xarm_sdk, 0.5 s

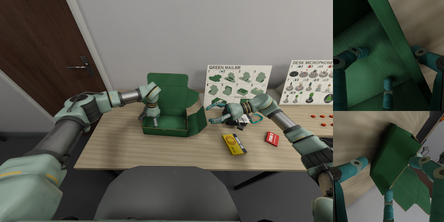R 519 -245 911, 7 87 -49, 5 49 87, 80, tips 0 -48 147, 41 24 147, -42 24 147. L 553 97 820, 1 9 -100, 8 99 9, 78, tips 0 49 147, 38 -23 147, -40 -24 147. Base. Head 1 45. Camera 105 -2 1375, 70 1 -71, 1 -100 0
right.set_servo_cartesian([518.6, -245.3, 911.1, 119.2, -0.4, 175.3])
right.set_gripper_position(478)
right.move_thumb(0.0, -48.1, 146.8)
right.move_index(41.2, 23.8, 146.7)
right.move_middle(-41.7, 24.1, 146.9)
left.set_servo_cartesian([553.1, 97.1, 820.2, 174.9, 0.1, 175.5])
left.set_gripper_position(465)
left.move_thumb(0.0, 49.2, 146.8)
left.move_index(38.2, -23.2, 146.8)
left.move_middle(-40.0, -23.9, 146.8)
base.move(0.0, 0.0, 0.0)
head.move(0.6, 45.3)

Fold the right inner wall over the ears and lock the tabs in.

right.set_servo_cartesian([524.0, -176.5, 863.1, 118.5, -0.2, 175.4])
right.set_gripper_position(481)
right.move_thumb(0.0, -48.4, 147.0)
right.move_index(41.4, 24.2, 147.0)
right.move_middle(-42.1, 24.2, 147.0)
left.set_servo_cartesian([552.0, 100.1, 811.0, 173.9, -0.1, 175.5])
left.set_gripper_position(488)
left.move_index(42.9, -24.2, 147.7)
left.move_middle(-40.4, -23.8, 147.7)
base.move(0.0, 0.1, 0.0)
